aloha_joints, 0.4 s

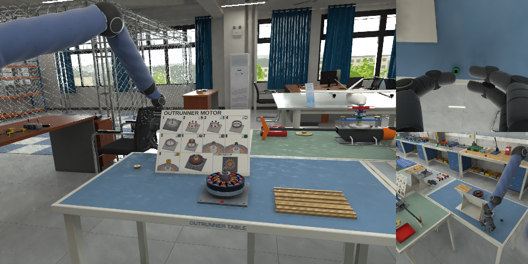R joints -44 122 -13 72 -34 38 49, 595 -963 30, -1 1 -100, 59 81 0, 21, tips 0 -22 158, 15 21 160, -15 21 160. Torso joints 656. Base. Camera -763 -633 441, 90 -36 -23, -38 -92 -4
[-0.773, 2.125, -0.221, 1.259, -0.596, 0.659, 0.847, 0.14, 0.000, -0.022, 0.158, 0.015, 0.021, 0.160, -0.015, 0.021, 0.160, 0.656, 0.000, 0.000, 0.000]

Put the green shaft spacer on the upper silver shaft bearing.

[-0.833, 2.106, -0.176, 1.205, -0.592, 0.658, 0.827, 0.13, 0.000, -0.022, 0.158, 0.015, 0.021, 0.160, -0.015, 0.021, 0.160, 0.656, 0.000, 0.000, 0.000]
